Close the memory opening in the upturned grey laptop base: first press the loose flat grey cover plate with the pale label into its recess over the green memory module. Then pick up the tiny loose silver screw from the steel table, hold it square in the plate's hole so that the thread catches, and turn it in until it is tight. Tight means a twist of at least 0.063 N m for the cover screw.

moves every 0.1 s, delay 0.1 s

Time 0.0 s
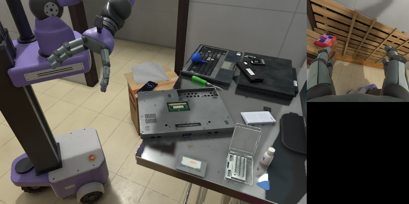C540 R450583376463542417410464523126t518426647i518574647m482574647r482426647e476535508

hold
R505503498501498500500t500506500i500494500m500494500r500506500
R512507496503494501500t500512500i500489500m500489500r500511500
R520512493506490501500t500511500i500489500m500489500r500511500
R527517490509487501500t500509499i500490499m500490499r500510499
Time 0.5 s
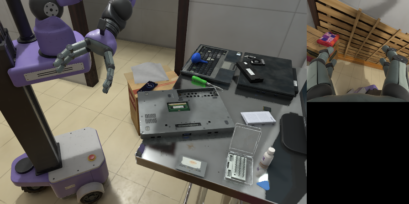C540 R453585374467544416409462516114t518435647i518565647m482565647r482435647e476533507

R531520489510485501500t500506500i500489500m500489500r500511500
R533521488509485501500t500505500i500489500m500489500r500511500
R533521488510485502500t500505500i500488500m500488500r500512500
R533520488510484502500t500507500i500489500m500489500r500511500
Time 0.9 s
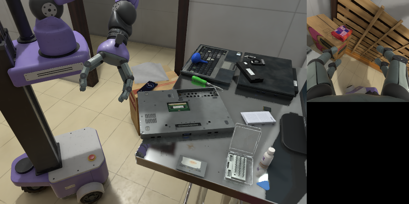C540 R468594370484555418409459491093t518443647i518552647m482552647r482448647e476521496

R532520488510484501500t500508500i500496500m500496500r500504500
R533521489510484501500t500508500i500495500m500495500r500505500
R533521488510484501500t500509500i500496500m500496500r500504500
R533520488510484501500t500501500i500493500m500493500r500507500
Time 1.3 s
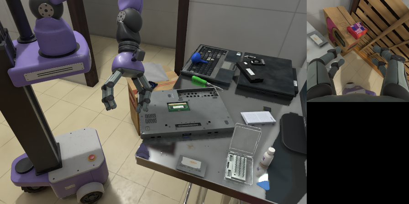C540 R483604365501566425416460464075t518453647i518544647m482544647r482456647e474511478

R533520488511484501500t500515498i500473495m500473495r500527495
R533520488511484501500t500501500i500499500m500499500r500501500
R532520488510484501500t500508499i500496499m500496499r500504499
R532520488510484501500t500496501i500513502m500513502r500487502
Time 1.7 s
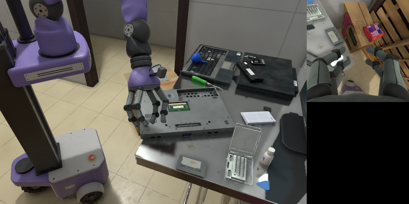C540 R498613360515577438429465439054t518461646i518531646m482531646r482469646e471505455

R533521488510484501500
R533521487511484501500
R532522488511485501500t500499500i500503500m500503500r500497500
R532521487510485501500
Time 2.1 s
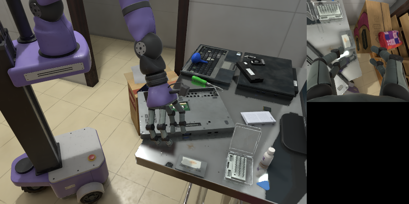C540 R513623355526585455446474420065t518459647i518540647m482540647r482460647e465506430

R528519489509486501500
R522515491508489500500
R513510496505493500500e489517472
R505505499e494508487
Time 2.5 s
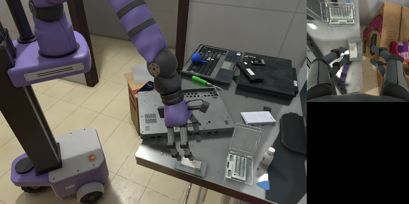C540 R525630351531590471462483409066t518459647i518541647m482541647r482459647e459516409

Re498502497
hold
hold
R500502500502500501500
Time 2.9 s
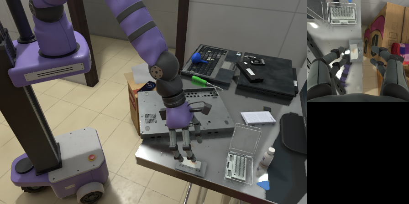C540 R526631351532591472463484408066t518459647i518541647m482541647r482459647e457518406

R501505499504500504500
R502509497507500507500
R504512496509500510500
R505514496510500512500
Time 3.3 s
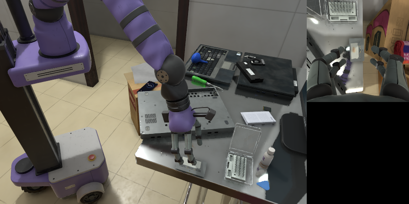C540 R526634351524595479464488407066t518459647i518541647m482541647r482459647e458522404

R505515496511500512500
R505516496512500512500
R504516496511500512500
R503514498508500509500
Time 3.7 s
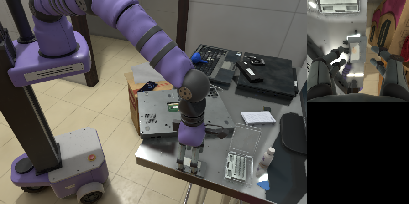C540 R528641349506600495466498406066t518459647i518541647m482541647r482459647e463540399

R501513499
R500511499
R500508500
R500505500500500500500
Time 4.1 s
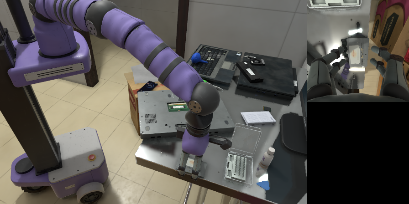C540 R528646349500600500466500406066t518459647i518541647m482541647r482459647e467555398

hold
hold
Rt500503500i500497500m500497500r500503500
Rt500505500i500495500m500495500r500505500
Rt500505500
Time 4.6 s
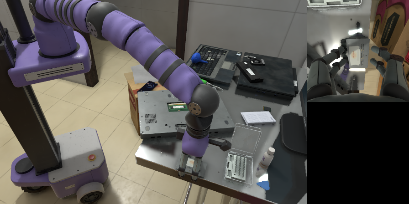C540 R528647349500600500466500406065t518460647i518540647m482540647r482460647e467556398

Rt500505500i500495500m500495500r500505500
Rt500505500i500495500m500495500r500505500
Rt500505500i500495500m500495500r500505500
Rt500505500i500495500m500495500r500505500
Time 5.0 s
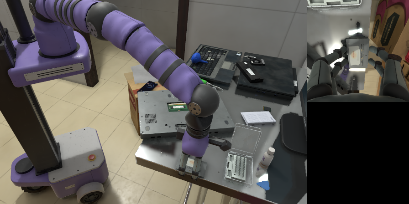C540 R528647349500600500466500406053t518466647i518535647m482535647r482465647e467556398

Rt500502499i500497499m500497499r500503499
Rt500506498i500491498m500492498r500508498
Rt500508498i500488497m500488497r500511497
Ri500489498m500489498
Rr500510498
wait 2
Rt500504499i500495499m500495499r500505499
Rt500500499i500499500m500499500r500501500
Rt500499500i500501500m500501500r500499500
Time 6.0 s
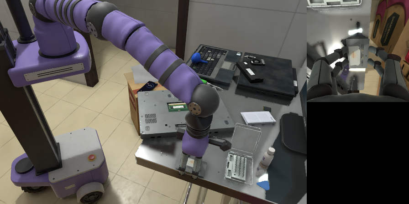C540 R528647349500600500466500406050t518468646i518533646m482533646r482467646e467556398

Rt500498500i500502500m500502500r500498500
Rt500498500i500502500m500502500r500498500
Rt500497500i500503500m500503500r500497500
Ri500502500
hold
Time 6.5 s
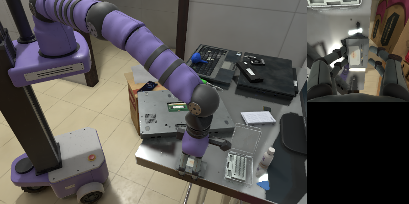C540 R528647349500600500466500406057t518464646i518537646m482537646r482464646e467556398

R500499500t500499500
R500497500
R500496500
hold
hold
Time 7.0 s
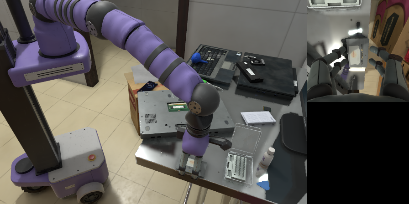C540 R528646349500600500466500406058t518463646i518537646m482537646r482463646e467556398

Rt500502500i500497500m500497500r500503500
Rt500505500i500495500m500495500r500505500
hold
Rt500505500i500495500m500495500r500505500
Rt500504500i500495500m500495500r500505500
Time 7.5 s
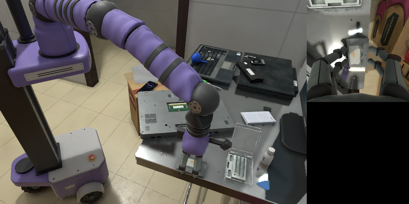C540 R528646349500600500466500406050t518467646i518533647m482533646r482467646e467556398

Rt500500501i500499500m500499500r500501500
Rt500503499i500495499m500495499r500505499
Rt500506498i500492498m500492498r500508498
hold
Rt500505500i500492499m500492499r500508499
